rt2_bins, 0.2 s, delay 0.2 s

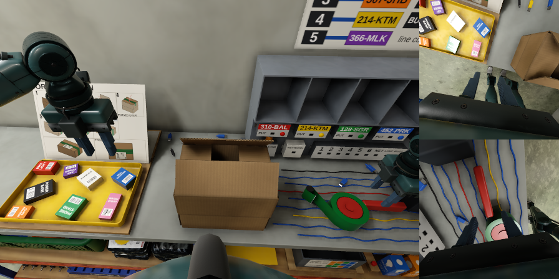R 446 -520 99, -1 0 -100, -100 7 1, 52. L 429 244 316, 0 -1 -100, -1 -100 1, 40. Base. Head 0 44. Camera 111 0 655, 72 0 -70, 0 -100 0

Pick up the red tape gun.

0 128 128 128 128 128 127 135 128 128 128 128 128 128 162 128 128 128 128 128
